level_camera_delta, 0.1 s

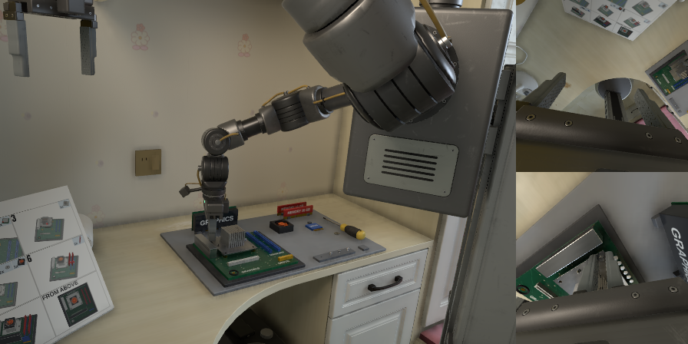R -101 536 1170, 0 100 1, -20 -1 98, 13. L -300 45 661, 0 100 0, 41 0 91, 110. Base. Camera 1351, 2 27 96, 100 -7 0

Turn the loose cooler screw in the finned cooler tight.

R500500499500466500494
